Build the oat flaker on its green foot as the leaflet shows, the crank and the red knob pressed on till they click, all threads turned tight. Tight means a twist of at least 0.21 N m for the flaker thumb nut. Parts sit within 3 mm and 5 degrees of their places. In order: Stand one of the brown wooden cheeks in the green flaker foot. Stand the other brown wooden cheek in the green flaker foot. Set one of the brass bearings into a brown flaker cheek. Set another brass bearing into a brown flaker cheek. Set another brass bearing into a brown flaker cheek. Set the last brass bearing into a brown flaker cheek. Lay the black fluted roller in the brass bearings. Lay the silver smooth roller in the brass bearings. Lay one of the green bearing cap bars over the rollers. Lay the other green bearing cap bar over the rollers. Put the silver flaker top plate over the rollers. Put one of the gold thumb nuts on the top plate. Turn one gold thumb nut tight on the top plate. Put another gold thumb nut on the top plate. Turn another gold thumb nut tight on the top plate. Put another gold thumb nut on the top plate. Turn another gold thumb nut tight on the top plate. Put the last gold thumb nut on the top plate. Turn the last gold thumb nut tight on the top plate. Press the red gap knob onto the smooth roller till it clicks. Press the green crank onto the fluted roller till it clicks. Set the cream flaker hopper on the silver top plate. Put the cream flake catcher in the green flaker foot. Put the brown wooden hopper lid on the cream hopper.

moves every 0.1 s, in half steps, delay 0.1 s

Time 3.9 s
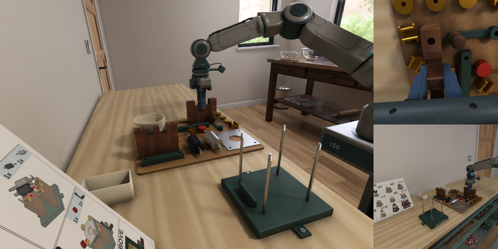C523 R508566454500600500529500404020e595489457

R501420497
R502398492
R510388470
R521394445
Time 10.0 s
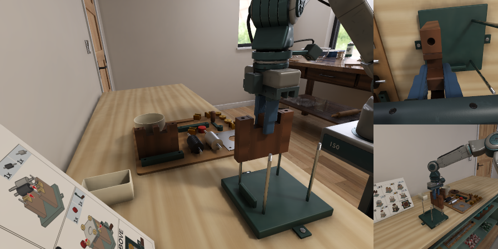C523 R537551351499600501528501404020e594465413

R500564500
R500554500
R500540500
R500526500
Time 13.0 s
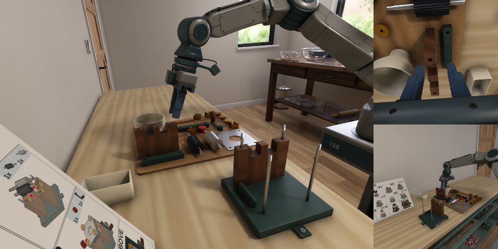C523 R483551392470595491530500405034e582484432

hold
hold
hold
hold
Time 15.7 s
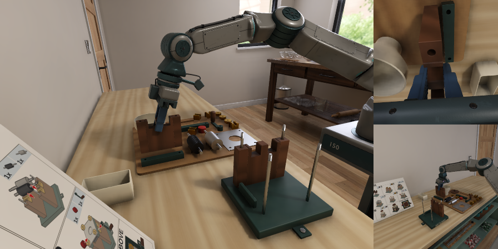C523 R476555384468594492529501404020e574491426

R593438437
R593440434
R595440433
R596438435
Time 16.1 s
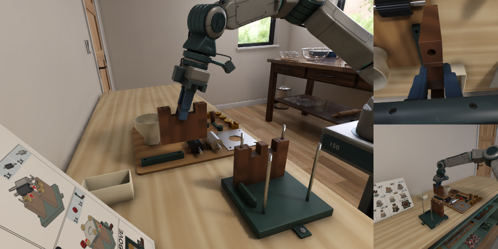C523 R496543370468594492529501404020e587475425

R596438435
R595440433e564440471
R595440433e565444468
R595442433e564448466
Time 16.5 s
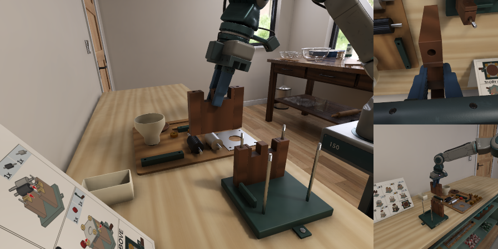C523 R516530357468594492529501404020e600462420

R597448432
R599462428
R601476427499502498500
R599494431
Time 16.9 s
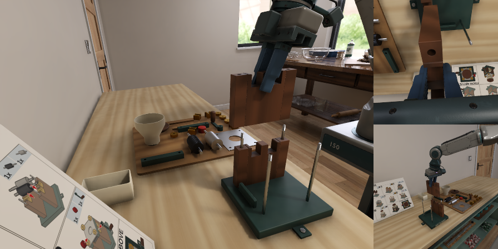C523 R537522342468594492528501404020e614453412

R590508436
R569514451
R546512468
R522508487
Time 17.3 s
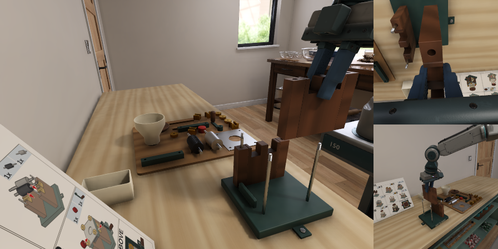C523 R552524332468594492528501404020e621450407

hold
hold
R500498500
R496498498
R478502495
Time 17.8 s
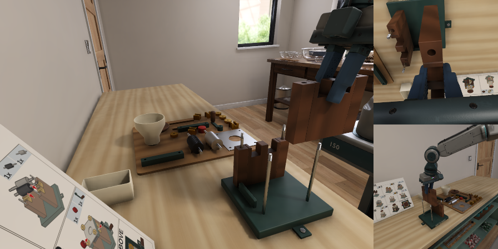C523 R553525331469595491528500404020e621450406

R458506488500498500500
R448512487
R452516487
R472518492
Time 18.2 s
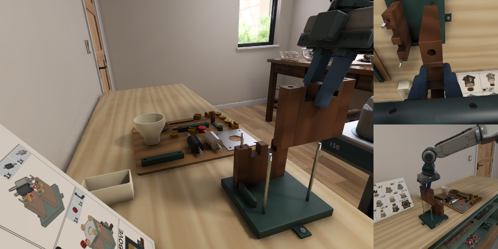C523 R544527329469595491529500404020e610454406

R489520497
R500520500
R503518501
R501514502
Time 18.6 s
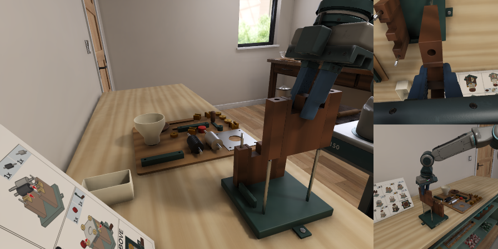C523 R542531328469595491529501404020e607455405

R499508503
R501504502
hold
R503500498
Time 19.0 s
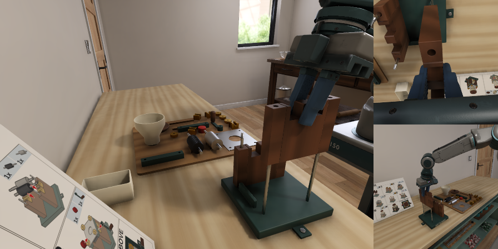C523 R542533328469595491529501404020e607456406

R501500497
hold
R498500497
R497500499
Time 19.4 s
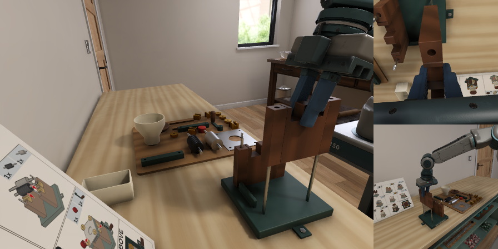C523 R542533328469595492529501404020e607456405

hold
R501502502
R501502502500500500500
hold
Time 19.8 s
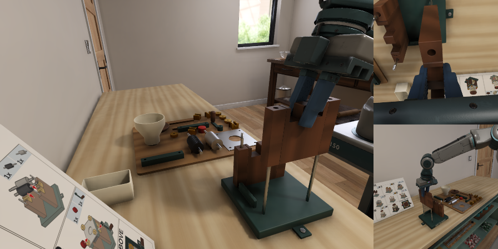C523 R542534328469595491529501404020e606456405

R500500500
hold
hold
R500520500
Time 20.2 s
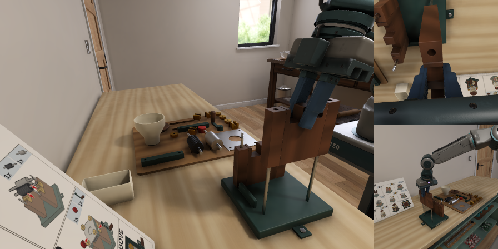C523 R542534328469595491529501404020e606456405

R500544500
R500562500
R503570501
R503572501
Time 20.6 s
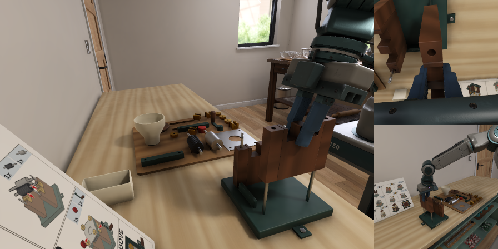C523 R542546328469595492528501404020e602458404

R500572500
R500564500
R501556502e465524500
R501538502e472520503
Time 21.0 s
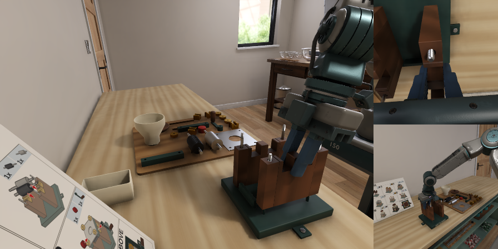C523 R542560328469595492529501404020e596463403

R500526500
R502512499
hold
hold
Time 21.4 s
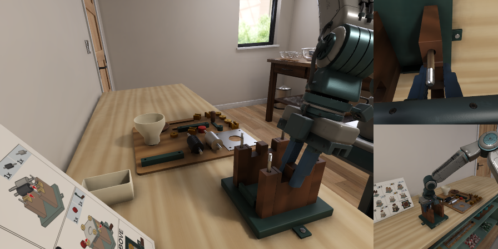C523 R542563328468595492528501404020e593464403

R500502500500500500517
hold
hold
hold
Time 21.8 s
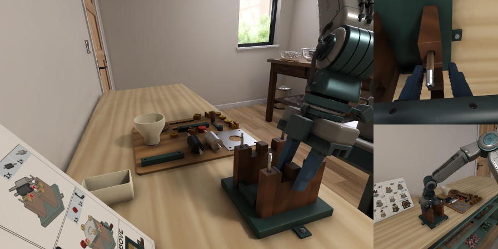C523 R542563328468595492528501404037e593464403

R500496500
R500478500
R498456501
R499432503
R501418509
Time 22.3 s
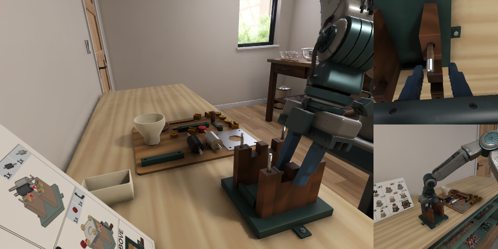C523 R542557328468595492529501404037e597462405

R500422539501500497500
R501436574
R498456609501500497500
R500474624501500497500e570478565
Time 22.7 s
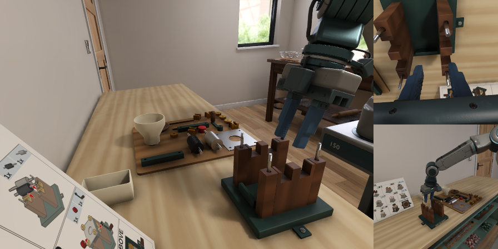C523 R542542339470595492529501404037e608456415

R500490631502500496500
R500504631502500496500
R500516631501502495500
R500526631501502495500
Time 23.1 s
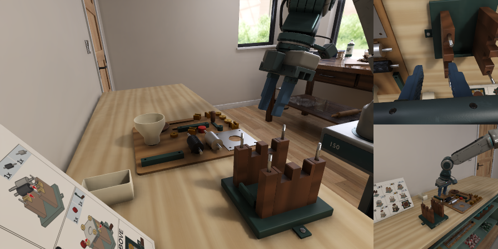C523 R542541366472596493529501404037e620455429

R500534628501502495500
R501540626503500493500
R501544626503500493500e515530568
R500544624503502493500e515534568
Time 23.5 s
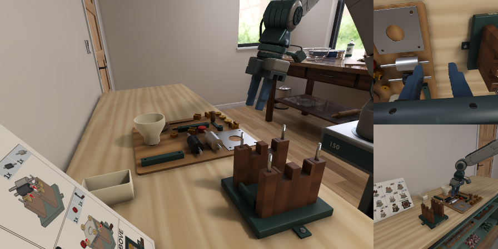C523 R541548393477597494528501404037e625460444

R500544624501502495500e515536563
R500544624501500495500
R500542619503500493500
R500538612
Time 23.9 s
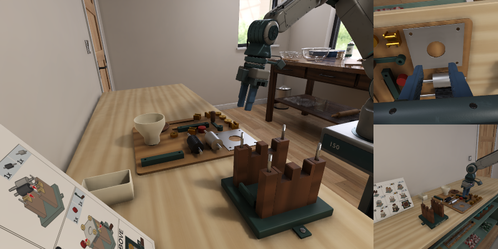C523 R541558419481598494528500404037e628468457

R500530584502502496500
R502520557
R499508526
R501502509502500499500
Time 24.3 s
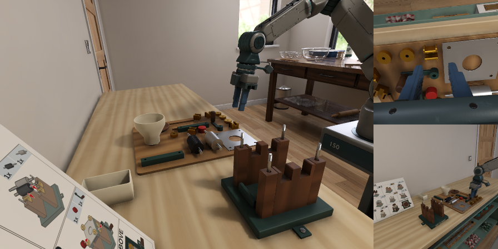C523 R541563435484599496527500404037e630472462

hold
hold
R495522499
R491548496500498500500
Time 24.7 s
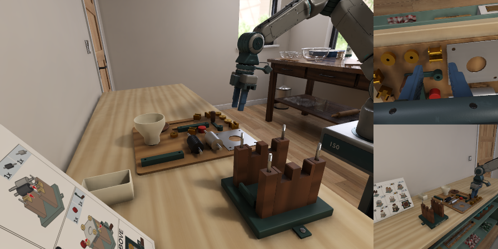C523 R541564436484599496527501404037e628472462

R488566496
R489566497
R491554496
R492538498
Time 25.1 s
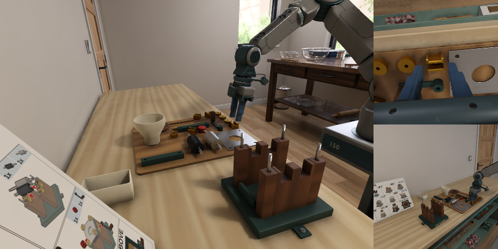C523 R539577435484599496528501404037e621478465

R497520499
hold
hold
hold
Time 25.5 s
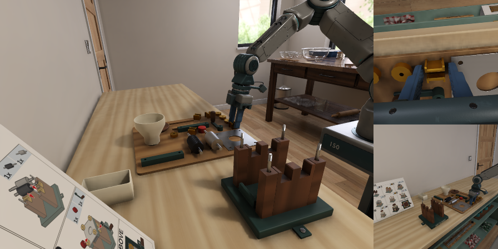C523 R538581435484599496528501404037e620479465

R500498500500498500479
hold
R500500500500500500500
hold
R501488497
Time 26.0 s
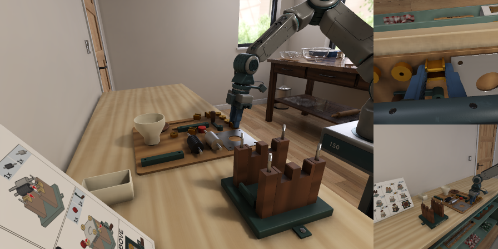C523 R538580435484599496529501404026e620479465

R500468493
R501450471503500501500
R502438433506500499500
R503436400508500498500
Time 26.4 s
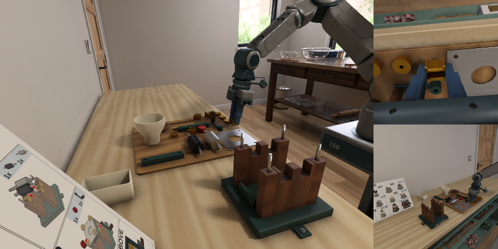C523 R539573431484599497528502404026e621473460

R502438387508500498500
R503442386508500498500
R504442383510500497500
R503440381510502497500
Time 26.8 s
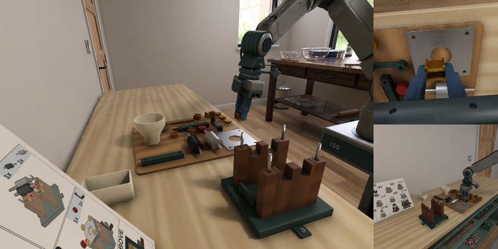C523 R539560407486599504528508404026e616463444

R503440381508502498500
R504440383508500498500
R504440383508500498500
R502442384508500498500
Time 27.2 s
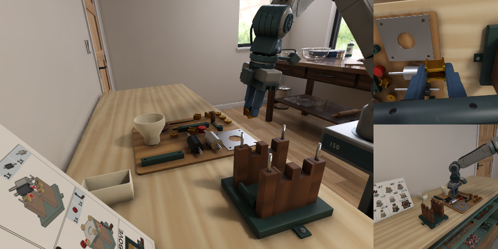C523 R540547382487599510528514405026e610459428

R502442384510500497500
R503464389510500497500
R502502396508500498500
R501534425
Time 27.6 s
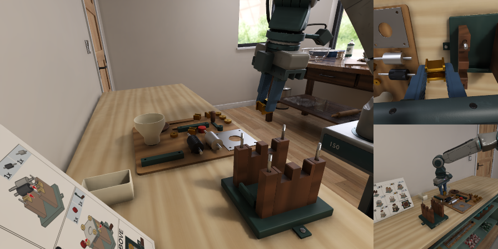C523 R541538358489598517528519406026e600461414

R501546462502500499500
R501538490
R500520500
hold
